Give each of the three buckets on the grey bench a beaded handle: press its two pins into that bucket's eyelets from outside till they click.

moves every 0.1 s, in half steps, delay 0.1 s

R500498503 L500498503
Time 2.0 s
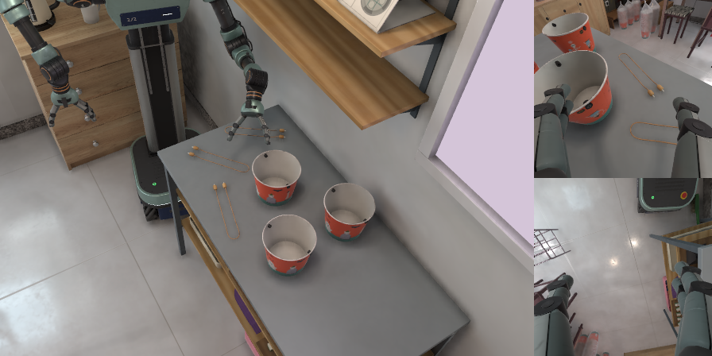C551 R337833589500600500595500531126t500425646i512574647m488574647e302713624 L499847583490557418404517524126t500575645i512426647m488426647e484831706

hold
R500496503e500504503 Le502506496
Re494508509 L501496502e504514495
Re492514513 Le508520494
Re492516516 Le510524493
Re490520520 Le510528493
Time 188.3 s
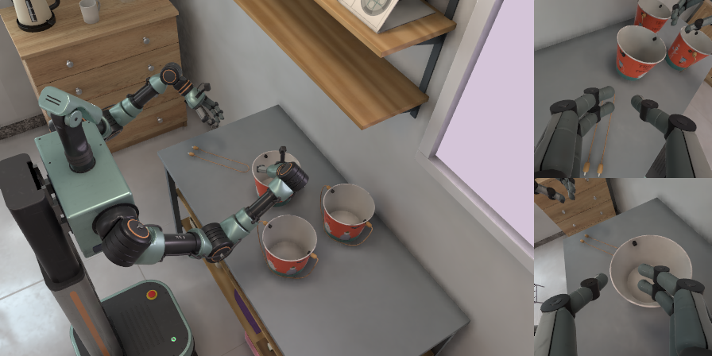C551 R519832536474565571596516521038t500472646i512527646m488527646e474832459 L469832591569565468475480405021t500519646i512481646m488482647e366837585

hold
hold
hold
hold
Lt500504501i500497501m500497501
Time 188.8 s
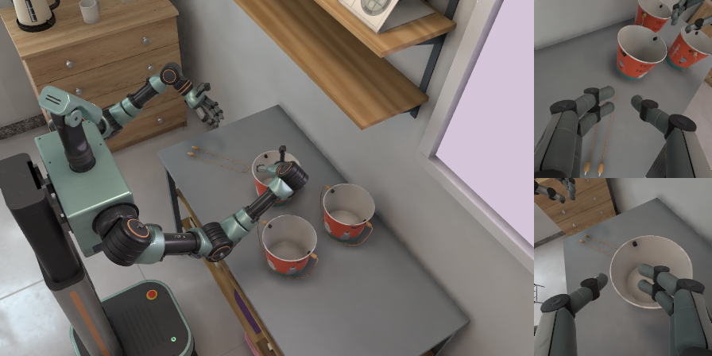C551 R519832537474565571596516521038t500472646i512527646m488527646e474832459 L469832592569565468475480405021t500519646i512481646m488482647e366837585

Lt500514504i500487503m500483504
Lt500535506i500467505m500467505
Lt500546501i500459502m500454500
Li500459497m500468498
Lt500522495i500477497
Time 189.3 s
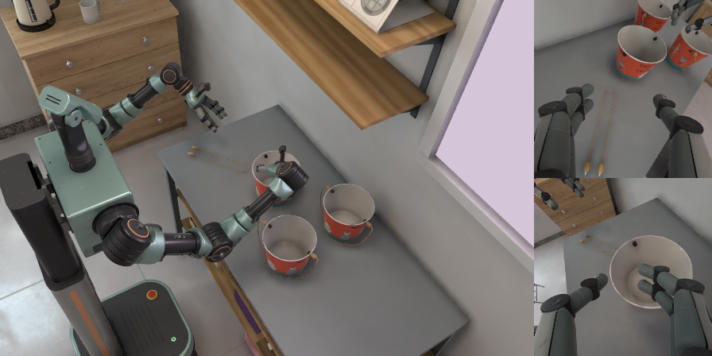C551 R519832537474565571596516521038t500472646i512527646m488527646e474832459 L469832592569565468475480405095t500558651i512447651m488444651e366837585

Lt500512496i500485496m500487496
Lm500490497
Li500497498m500494498
R501496492505496494500 L496502498503502500500t500492499i500507499m500508499
R505494484511490482500 L493508500506502501500t500489500i500511500m500511500
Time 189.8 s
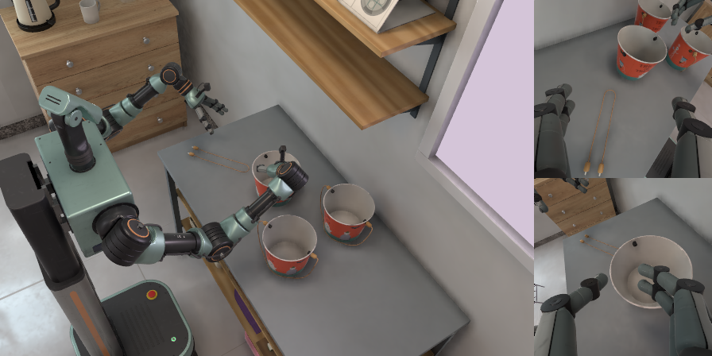C551 R519832537474565571596515521038t500472646i512527646m488527646e474832459 L469832592569565468475480405126t500574646i512428647m488428647e366837585

R509492468520482467500 L487516500508504501500t500490499i500511499m500511499
R512490456528476454500 L483522500511508502500t500491499i500511499m500510499
R511488452529472445500 L478530501516510501500i500511500m500511500
R510486447527470439500 L475538504520514503500t500494500i500513500m500512500
R505484446524470439500 L471542505521516504500t500494500i500513499m500512498
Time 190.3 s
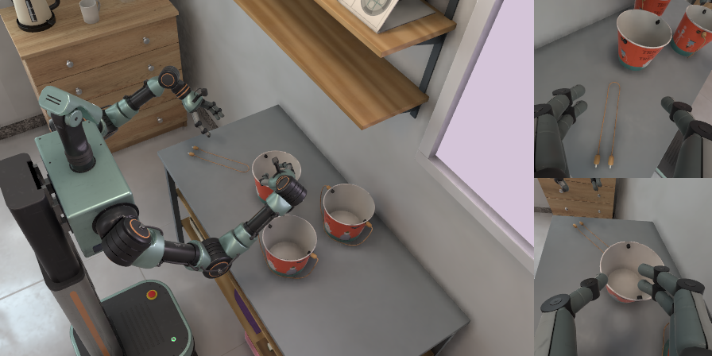C551 R522830527483557580587471540038t500472646i512527646m488527646e474838448 L465839593566569471468490406095t500558646i512446646m488447647e362837584

R502486446523472437500 L468546504522516503500t500493500i500512495m500512494
R497484447521472434500 L465548504524518505500t500492500i500513489m500513489
R493482448516472435500 L465546504522518506500t500491500i500513486m500513486
R489482448513470435500 L464546505522518506500t500491497i500511489m500511490
R487484450512470436500 L464546505519518506500t500490492i500510494m500510494
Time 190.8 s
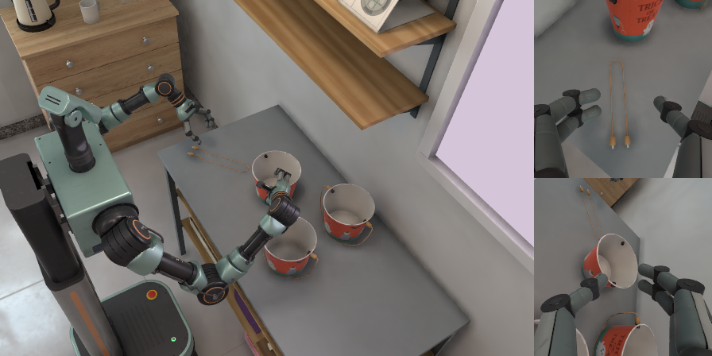C551 R522825513493550587541422548038t500472646i512527646m488527646e473843429 L456852595558577476453508412063t500548646i512467634m488468634e354838583

R482482453509472436500 L465546504518518507500t500491489i500509498m500509498
R479482456508472434500 L465546504518518507500t500488486i500507499m500506499
R476482458505470434500 L465548504516516505500t500490491i500505500m500505500
R473484461503468435500 L468548504515514506500t500491495i500505500m500505500
R468484461502468433500 L470548503512514506500t500494499i500504500
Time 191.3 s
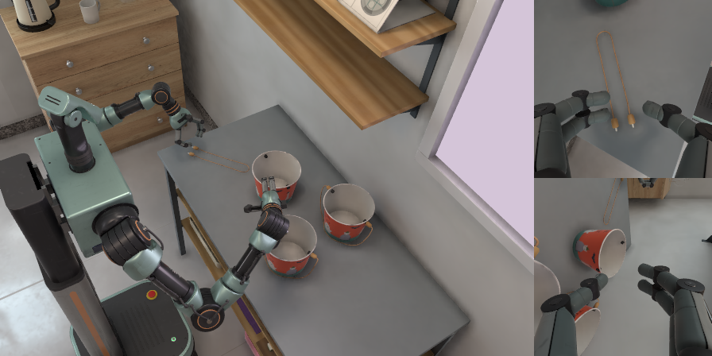C551 R517821501499546589473414544038t500472646i512527646m488527646e471842409 L446866596550584480439519423035t500530630i512478631m488478631e345837582

R468484464501468434500 L476546501509512506500t500494500m500503500
R465484467499466436500 L480544500508508504500t500492500
R463486471499466438500 L487536500505504504500t500494498i500503499m500503499
R467490477499470448500 L492526499t500497500i500501500m500501500
R474492482498478461500 L494520499501502502500t500498499i500503499m500503499
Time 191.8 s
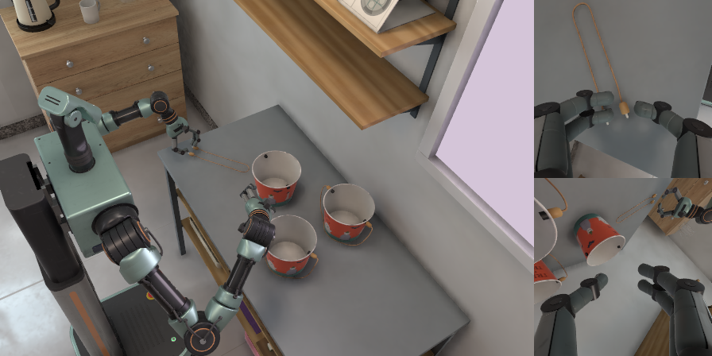C551 R507817493500548588418449527038t500472646i512527646m488527646e470834388 L441878597545587482432521430021t500521629i512482630m488482630e342840578

R483494490497486477500 L497512500t500493497i500506497m500506497
Lt500499500i500499500m500499500
Lm500497501
R499500498 Li500496502
hold
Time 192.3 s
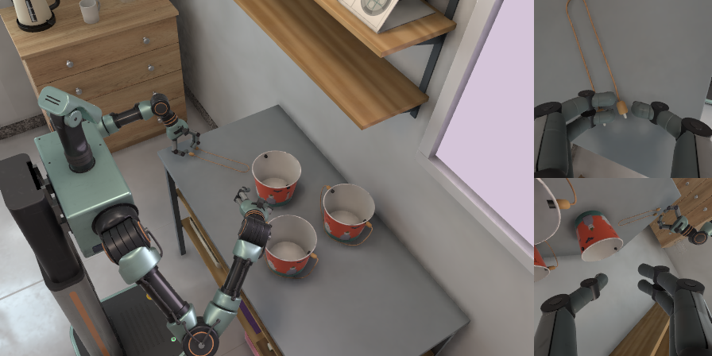C551 R505817491499549587410462520038t500472646i512527646m488527646e470829382 L441881597545588482431521431019t500519629i512483630m488483630e342841576

hold
hold
R496498498502500499500 L497498500
hold
hold
hold
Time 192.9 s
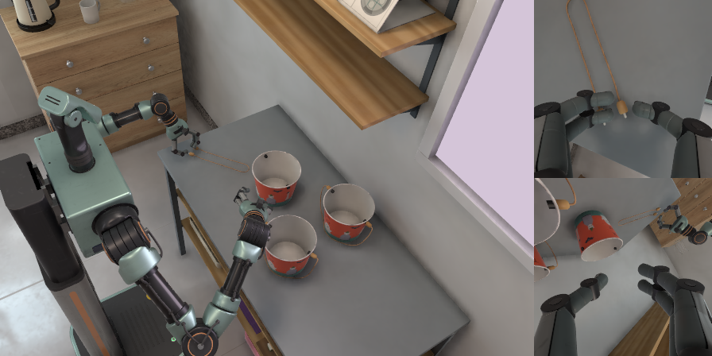C551 R504817491499548587410462520038t500472646i512527646m488527646e470828381 L441880597545588482431521431020t500519629i512482630m488482630e342841576

L500508500
R499498498 L502522503
L505530504500498500500
L505532504
L502526503
L501520502
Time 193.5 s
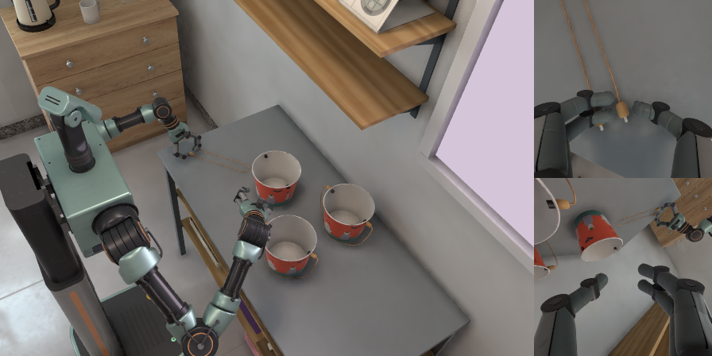C551 R505817491499548587410462520038t500472646i512527646m488527646e470828381 L442887598545588482432521430020t500519629i512482630m488482630e345844573

L501514502
L500510500
hold
hold
Lm500500501
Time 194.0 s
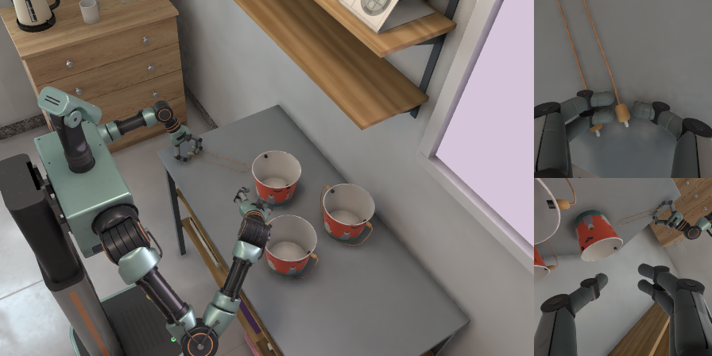C551 R504816491499548588410462520038t500472646i512527646m488527646e470828381 L443890598545588483432522430020t500519629i512482630m488482630e346845572

Lt500494500i500505500m500504501
hold
Li500505500m500504500
Lt500497500i500505500m500504500
Lt500498500m500504500
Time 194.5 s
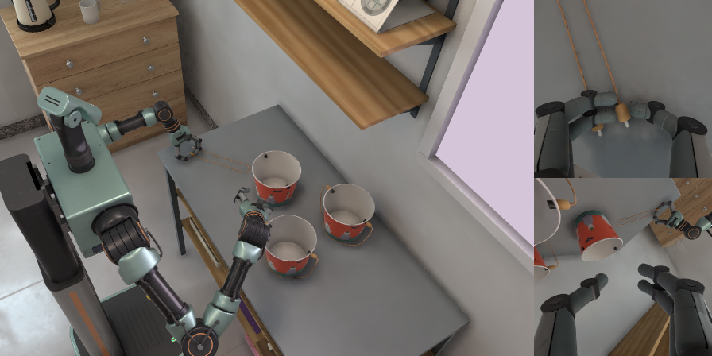C551 R505817491499548588410462520038t500472646i512527646m488527646e470828381 L443890598545588483432522430011t500514629i512486631m488485630e346846572

Lt500502500i500501500m500499501
Lt500500499i500500499m500501500
Lt500499499i500501499m500501499
Lt500497499i500502499m500503499
hold
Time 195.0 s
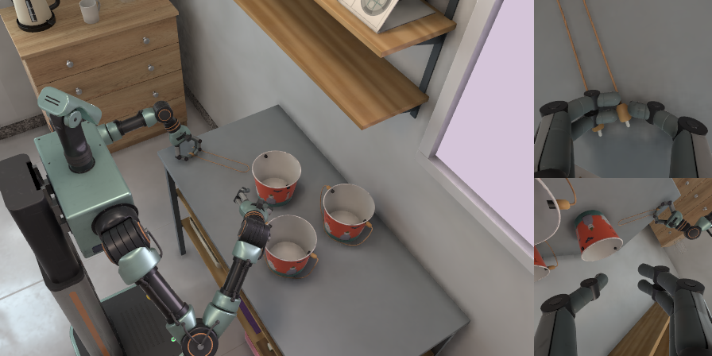C551 R505817491499548588410462520038t500472646i512527646m488527646e470829381 L443890598545588483431522431009t500514629i512489630m488487630e346846572

hold
L498490504i500501500
L501474504499498498500i500501500
L505454506
L506438505499500498500
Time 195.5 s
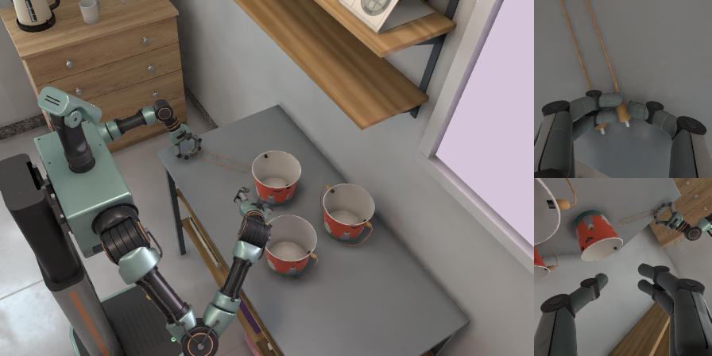C551 R505817491499548587410462520038t500472646i512527646m488527646e470829381 L443888599545587483432522430007t500513629i512491630m488487630e346845573

L509410506499502496500m500503499
L515390506502502493500
L520374507507504490500
L525376503512508486500
L536374498520514477500
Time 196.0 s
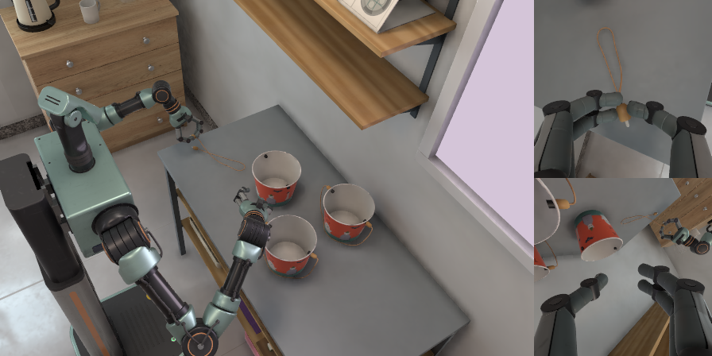C551 R505817491499548588410462520038t500472646i512527646m488527646e470828381 L447863601550585484432527432007t500513629i512492629m488487631e346836583

L546378495527518467500
L554384495537522459500
L558394497545526456500
L552398499550526457500
L544402502556524458500
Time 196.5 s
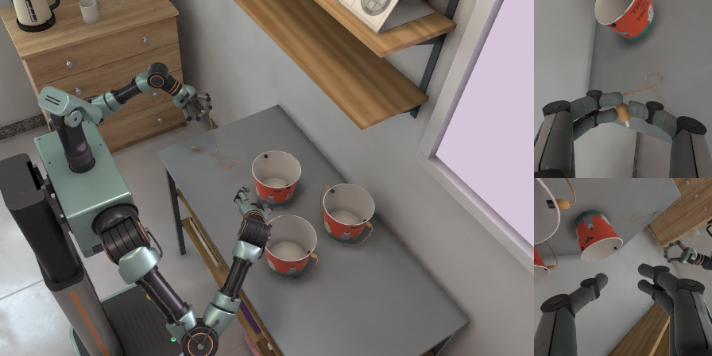C551 R505817491499548588410462520038t500472646i512527646m488527646e470828381 L461830601572569496436564458007t500513629i512492629m488487631e351830590

L531406504559522463500
L520404507565522463500
L508408511567520472500t500498499m500504498
L500408513570518477500i500501500
L494406515571514481500
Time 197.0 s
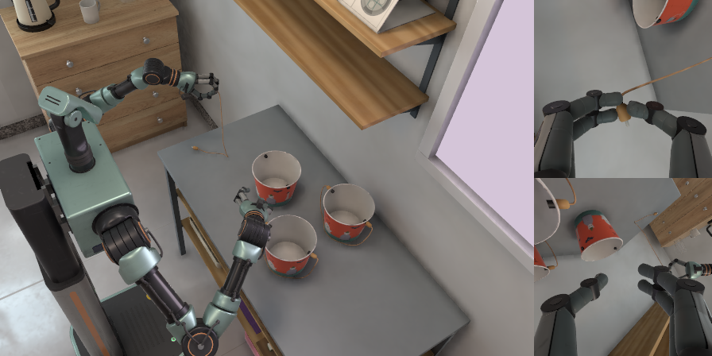C551 R505817491499548588410462520038t500472646i512527646m488527646e470828381 L469804603592539509460590517007t500513629i512492629m488487631e350824593

L486404515573512487500
L480402517574510492500
L474394519575508496500i500499501m500503499
L467390523570506502500
L463382523566502505500i500499500
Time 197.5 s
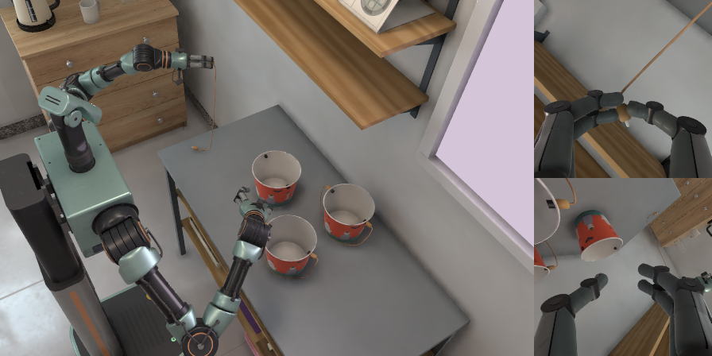C551 R505817491499548588410462520038t500472646i512527646m488527646e470828381 L466776608596519518474560576006t500513629i512492630m488487631e342807600

L470382507558504504500
L481382482548512504500
L498388451537522502500
L512392423528530501500
L521396402518536501500i500501500m500504498
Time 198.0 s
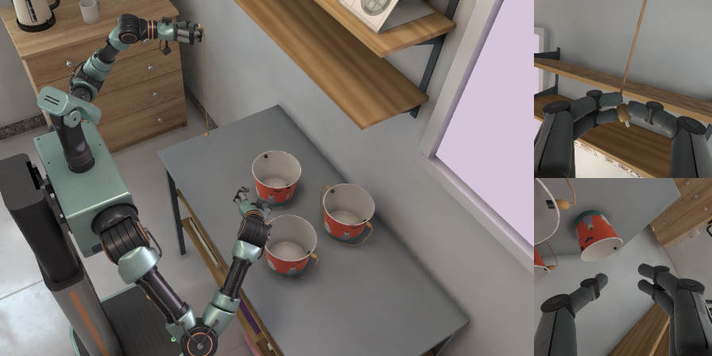C551 R504817491499548587410462520038t500472646i512527646m488527646e470829381 L460745606598513516482514597007t500513629i512491630m488487631e358802605

R498498497500500500500 L523394382514542502500m500503498
L534406369512546503500
L551428361509548506500
L562450363506548505500i500499500
L569474370503544500500
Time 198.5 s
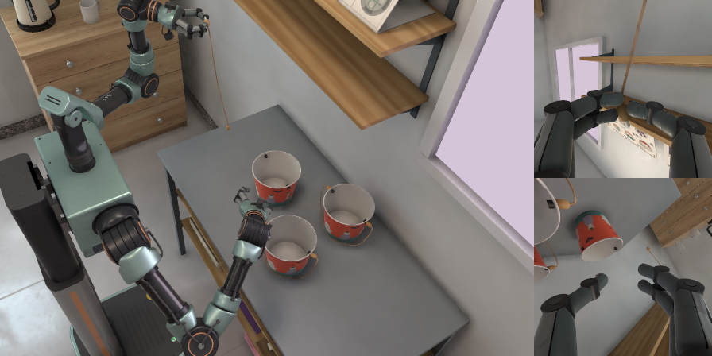C551 R505817491499549587410462520038t500472646i512527646m488527646e470829381 L469720574596516478522501598006t500513629i512492630m488487631e408789593

L572494383502538499500
L571498386499538498500
L570498390499536498500
L570498387500538500500
L564498396500534500500
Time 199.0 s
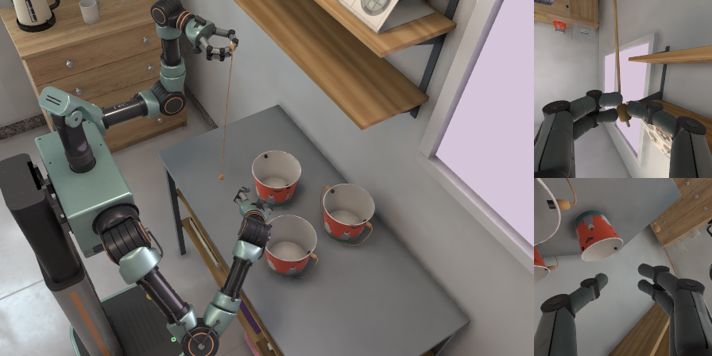C551 R505817491499549587410462520038t500472646i512527646m488527646e470828381 L489717539581517443557500582006t500513629i512491630m488487631e432785567

L550498420499526498500
L531498449499516498500i500501500m500504499
L510498480
L497498500500502500500t500499500m500503498
Lm500503498
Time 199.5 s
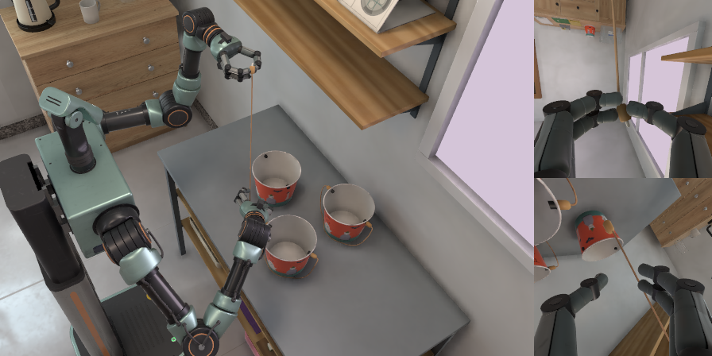C551 R505817491499549587410462520038t500472646i512527646m488527646e470828381 L502717519567518428573500568006t500513629i512492630m488487631e439782552

hold
hold
hold
L494498502
hold
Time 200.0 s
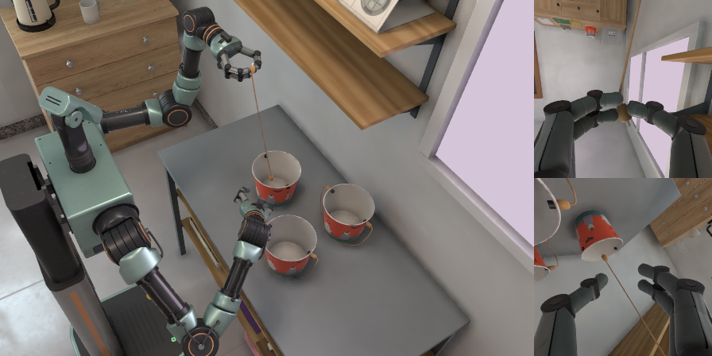C551 R505817491499548587410462520038t500472646i512527646m488527646e470828381 L501717519566518427574500567006t500513629i512492630m488488631e439781552

L495498504
hold
hold
hold
hold
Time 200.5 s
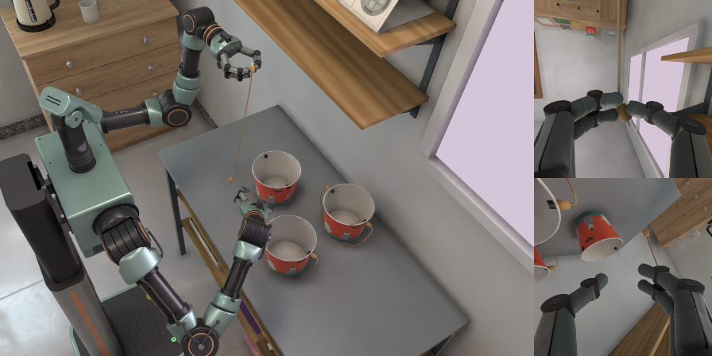C551 R505817491499549587410462520038t500472646i512527646m488527646e470828381 L501717520566518427574500567006t500513630i512492630m488487631e439781553

hold
hold
hold
hold
hold
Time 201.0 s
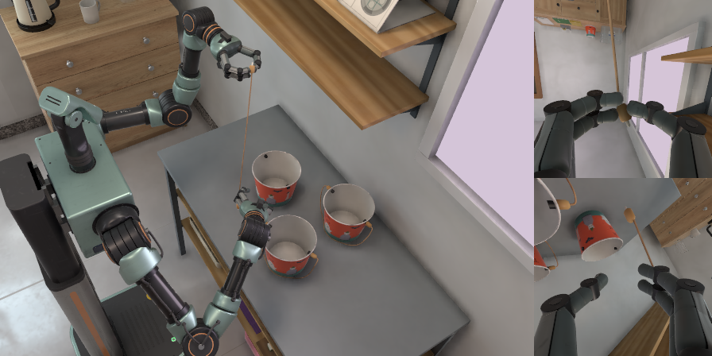C551 R505817491499549587410462520038t500472646i512527646m488527646e470828381 L501717520566518427574500567006t500513630i512492630m488487631e439781553

hold
hold
hold
hold
hold
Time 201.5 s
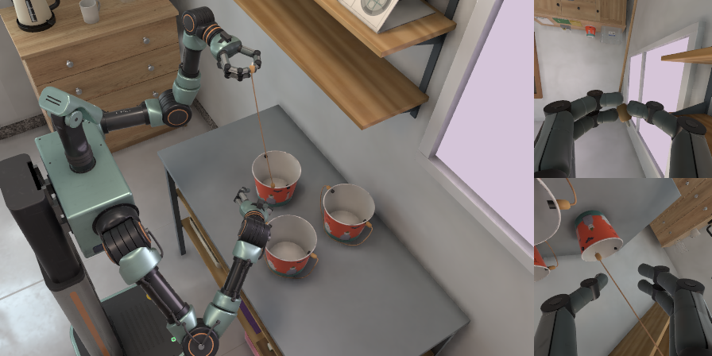C551 R505817491499549587410462520038t500472646i512527646m488527646e470828381 L501717520566518427574500567006t500513630i512492630m488487631e439781553

hold
hold
hold
hold
hold
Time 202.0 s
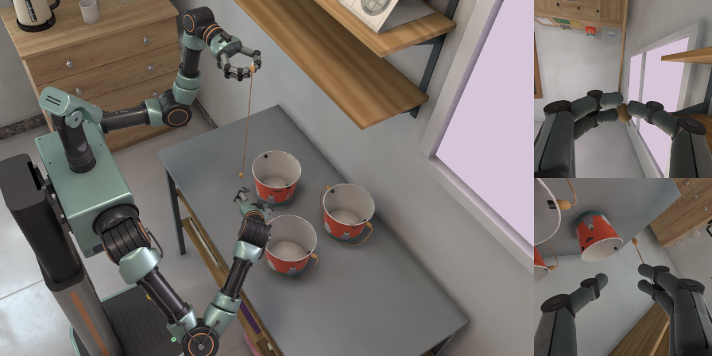C551 R505817491499549587410462520038t500472646i512527646m488527646e470828381 L501717520566518427574500567006t500513630i512492630m488487631e439781553

hold
hold
hold
hold
hold
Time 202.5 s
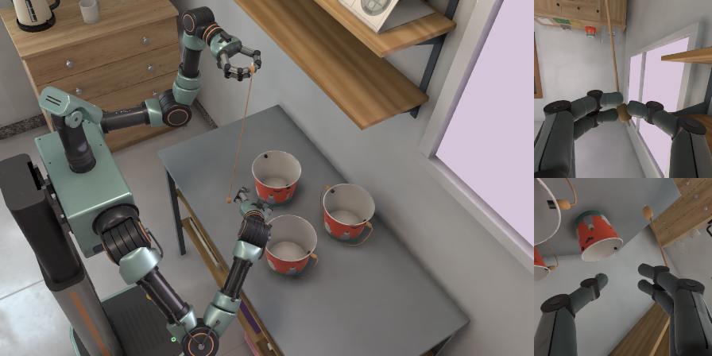C551 R505817491499549587410462520038t500472646i512527646m488527646e470828381 L501717520566518427574500567006t500513630i512492630m488487631e439781553

hold
hold
hold
hold
hold
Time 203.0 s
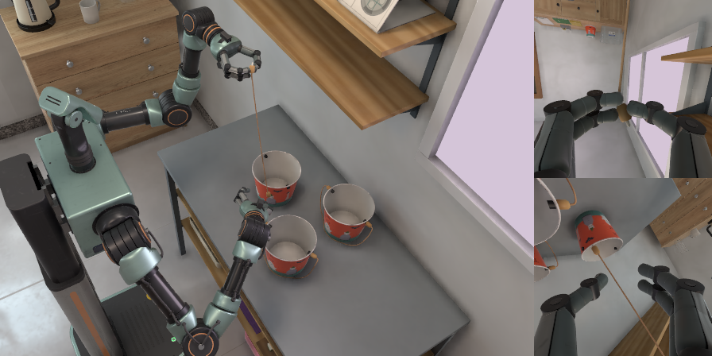C551 R505817491499549587410462520038t500472646i512527646m488527646e470828381 L501717520566518427574500567006t500513630i512492630m488487631e439781553

hold
hold
hold
hold
hold
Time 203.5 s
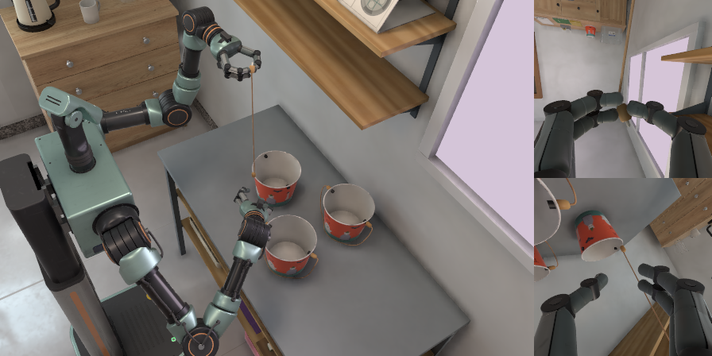C551 R505817491499549587410462520038t500472646i512527646m488527646e470828381 L501717520566518427574500567006t500513630i512492630m488487631e439781553

hold
hold
hold
hold
hold
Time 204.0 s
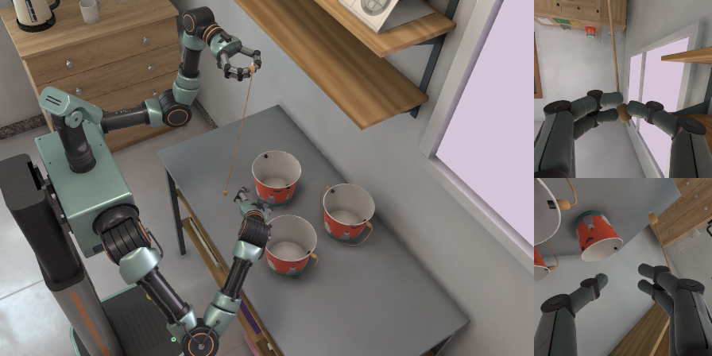C551 R505817491499549587410462520038t500472646i512527646m488527646e470828381 L501717520566518427574500567006t500513630i512492630m488487631e439781553

hold
hold
hold
hold
hold
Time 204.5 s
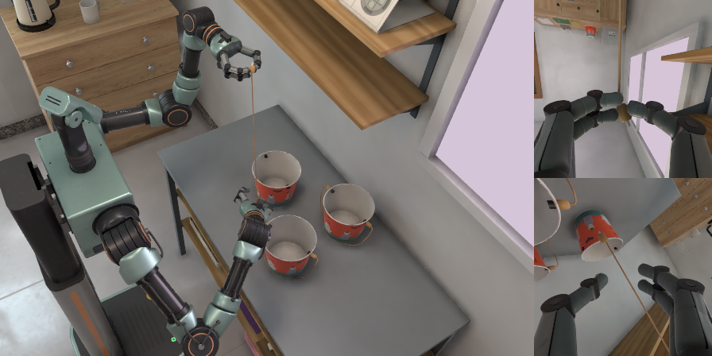C551 R505817491499549587410462520038t500472646i512527646m488527646e470828381 L501717520566518427574500567006t500513630i512492630m488487631e439781553

hold
hold
hold
hold
hold
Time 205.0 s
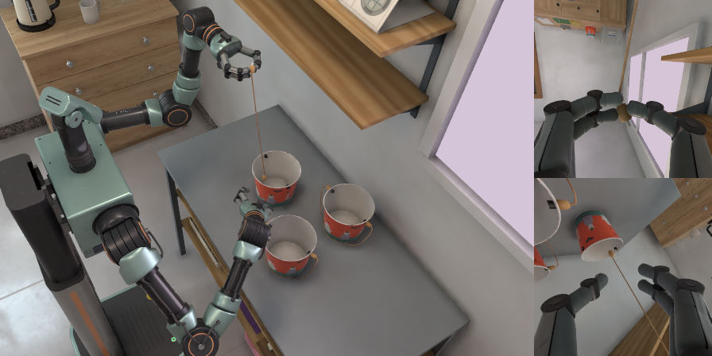C551 R505817491499549587410462520038t500472646i512527646m488527646e470828381 L501717520566518427574500567006t500513630i512492630m488487631e439781553

hold
hold
hold
hold
hold
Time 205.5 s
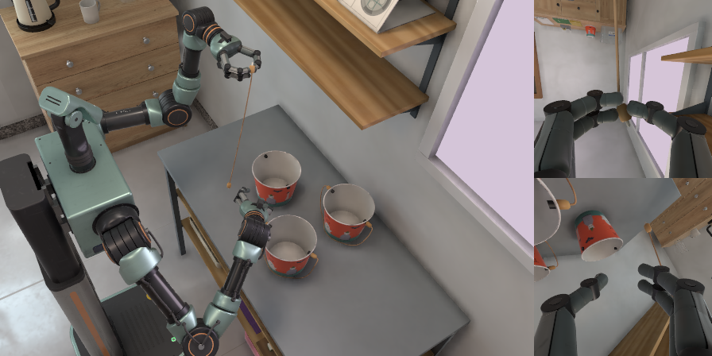C551 R505817491499549587410462520038t500472646i512527646m488527646e470828381 L501717520566518427574500567006t500513630i512492630m488487631e439781553

hold
hold
hold
hold
hold
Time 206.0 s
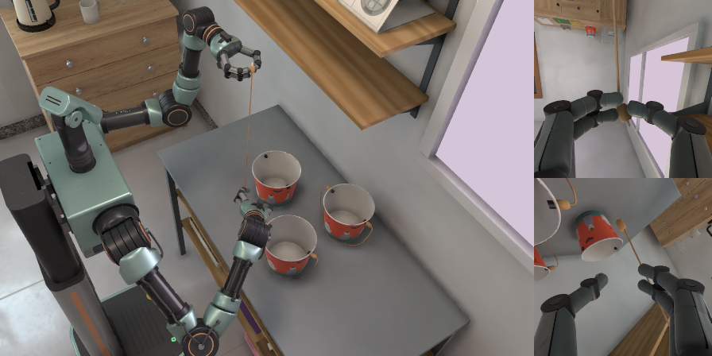C551 R505817491499549587410462520038t500472646i512527646m488527646e470828381 L501717520566518427574500567006t500513630i512492630m488487631e439781553

hold
hold
hold
hold
hold
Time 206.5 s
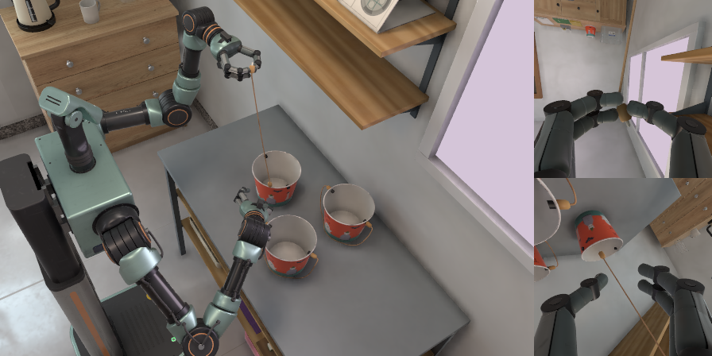C551 R505817491499549587410462520038t500472646i512527646m488527646e470828381 L501717520566518427574500567006t500513630i512492630m488487631e439781553

hold
hold
hold
hold
hold
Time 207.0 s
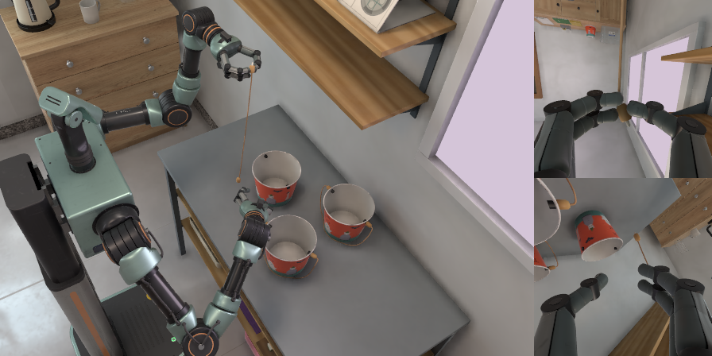C551 R505817491499549587410462520038t500472646i512527646m488527646e470828381 L501717520566518427574500567006t500513630i512492630m488487631e439781553

hold
hold
hold
hold
hold
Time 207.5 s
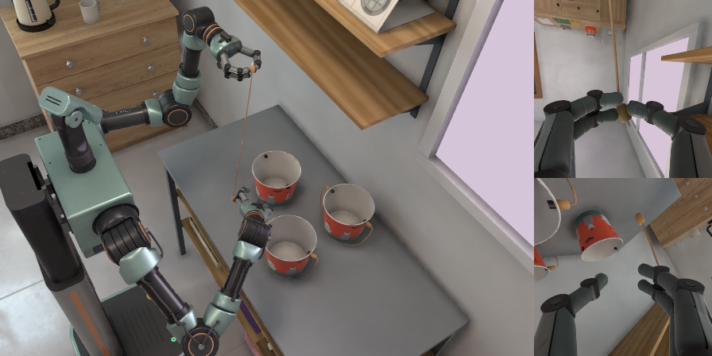C551 R505817491499549587410462520038t500472646i512527646m488527646e470828381 L501717520566518427574500567006t500513630i512492630m488487631e439781553

hold
hold
hold
hold
hold
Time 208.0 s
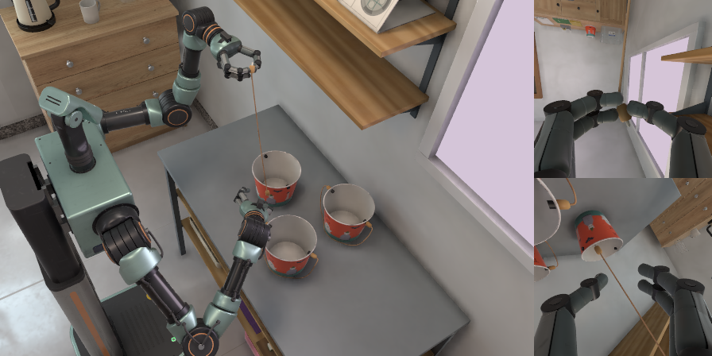C551 R505817491499549587410462520038t500472646i512527646m488527646e470828381 L501717520566518427574500567006t500513630i512492630m488487631e439781553

hold
hold
hold
hold
hold
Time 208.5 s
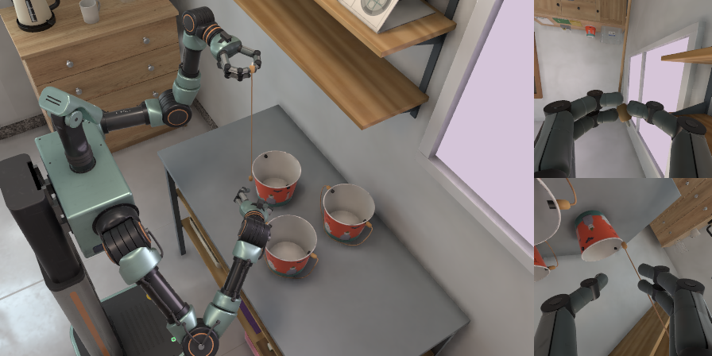C551 R505817491499549587410462520038t500472646i512527646m488527646e470828381 L501717520566518427574500567006t500513630i512492630m488487631e439781553

hold
hold
hold
hold
hold
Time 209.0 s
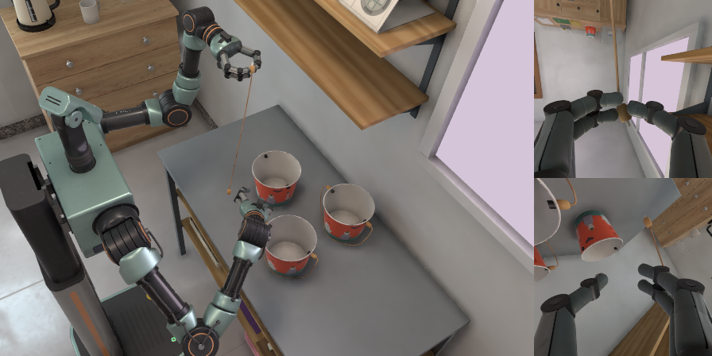C551 R505817491499549587410462520038t500472646i512527646m488527646e470828381 L501717520566518427574500567006t500513630i512492630m488487631e439781553

hold
hold
hold
hold
hold
